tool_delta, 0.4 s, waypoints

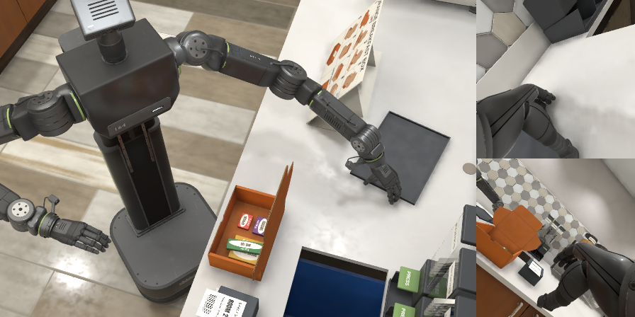R -402 1231 584, 61 76 -20, 73 -65 -23, 62, tips 13 2 105, 18 76 105, 4 77 105, -10 77 102, -23 78 91. L 394 1421 834, -1 100 0, -73 0 68, 81, tips 13 11 103, 18 -89 104, 4 -90 105, -11 -90 102, -23 -87 86. Base. Camera 2323, -3 83 56, 100 3 0

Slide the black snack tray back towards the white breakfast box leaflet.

R500500500500500500499t500500500i500500500m500500500r500501500l500500501 L461489500501499488500t500500500i500500500m500500500r499500499l500499499 B500500500
